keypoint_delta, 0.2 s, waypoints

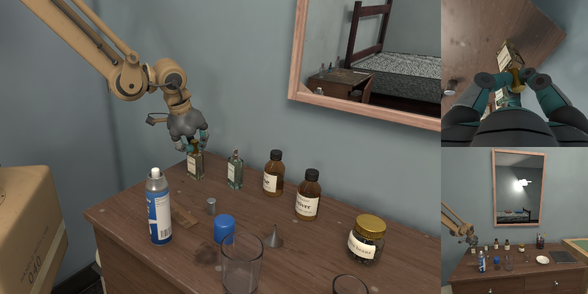R -73 392 833, 23 95 24, 62 -33 72, 15, tips 0 -14 116, 17 10 122, -17 10 122. Camera 501, 0 43 90, 100 -1 0

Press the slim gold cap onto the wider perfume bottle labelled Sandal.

R501493501508495510490505489t500517486i469483466m530483466
